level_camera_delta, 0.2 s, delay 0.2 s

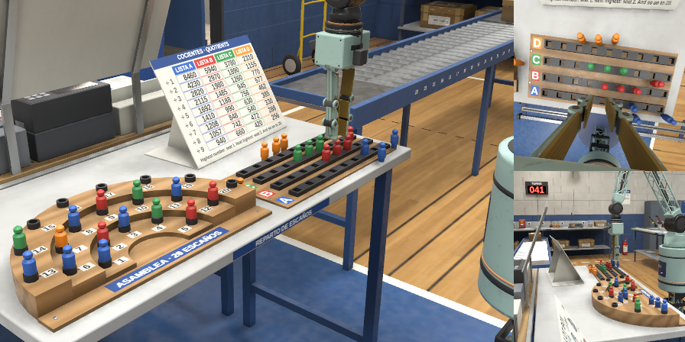R 201 532 1545, -2 100 -2, 64 2 77, 34. Base. Camera 1487, 0 39 92, 100 0 0

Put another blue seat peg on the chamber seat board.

R572509561502500498500 B500500500
